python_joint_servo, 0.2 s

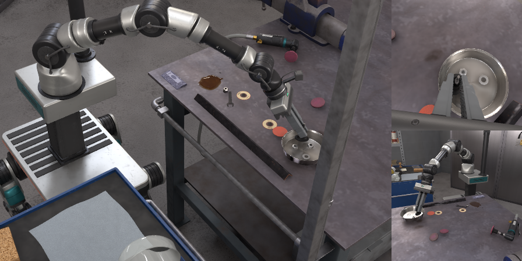R joints -43 60 -3 57 4 29 -2, 625 539 912, 42 37 -83, 67 -75 0, 13. Torso joints 184. Camera 1523 -569 2162, -59 45 -67, 59 80 1
arm.servo_j([-0.750, 1.045, -0.045, 0.999, 0.062, 0.505, -0.035])
arm.gripper.move(0.013)
torso.move(0.184)

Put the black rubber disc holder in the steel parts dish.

arm.servo_j([-0.748, 1.069, -0.043, 0.998, 0.062, 0.480, -0.036])
arm.gripper.move(0.001)
